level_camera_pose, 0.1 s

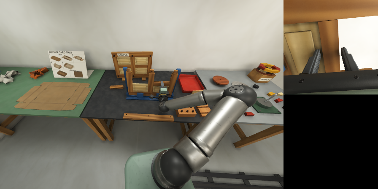R 166 527 601, 6 -1 100, 0 -100 -1, 44. Base. Head -9 47. Camera 705, 0 73 68, 100 0 0
R541632400506499600500400499044 B500500500 E500500

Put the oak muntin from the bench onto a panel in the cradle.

R541632398506499600500400499050
